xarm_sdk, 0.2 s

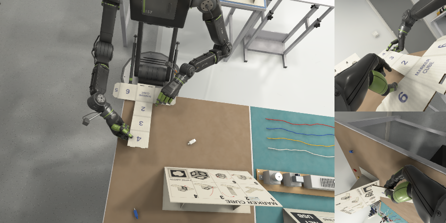R 694 -45 87, 43 90 11, 27 -1 -96, 0, tips 15 36 124, 24 48 125, 6 51 125, -10 43 56, -22 42 51. L 477 69 33, 55 -33 -77, -65 40 -64, 20, tips 15 -23 124, 15 -73 125, 6 -43 74, -10 -40 66, -21 -39 59. Base. Camera 936 32 1101, -36 7 -93, -10 99 12
right.set_servo_cartesian([694.0, -44.9, 87.4, -83.3, -14.1, -27.2])
right.set_gripper_position(0)
right.move_thumb(15.4, 36.3, 123.8)
right.move_index(23.6, 48.4, 124.8)
right.move_middle(6.4, 51.0, 125.1)
right.move_ring(-10.3, 42.9, 56.2)
right.move_little(-22.2, 42.1, 50.8)
left.set_servo_cartesian([477.2, 69.4, 33.4, -139.9, 0.0, -121.4])
left.set_gripper_position(179)
left.move_thumb(14.9, -22.9, 124.1)
left.move_index(15.0, -73.0, 125.4)
left.move_middle(6.3, -43.4, 74.0)
left.move_ring(-10.0, -40.1, 65.8)
left.move_little(-21.4, -39.4, 59.5)
base.move(0.0, 0.0, 0.0)

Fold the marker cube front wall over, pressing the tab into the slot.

right.set_servo_cartesian([689.5, -45.2, 95.9, -80.8, -18.5, -27.9])
right.move_thumb(17.7, 49.5, 119.4)
right.move_index(22.1, 43.0, 122.4)
right.move_middle(5.8, 44.3, 121.6)
right.move_ring(-10.7, 42.4, 55.9)
right.move_little(-21.9, 42.2, 50.8)
left.set_servo_cartesian([476.6, 69.8, 25.9, -140.0, 0.0, -121.3])
left.set_gripper_position(204)
left.move_thumb(14.5, -19.9, 124.2)
left.move_index(14.8, -73.0, 124.9)
left.move_middle(6.3, -43.4, 74.4)
left.move_ring(-10.2, -40.1, 66.2)
left.move_little(-20.7, -39.4, 59.1)
base.move(0.1, 0.1, 0.0)
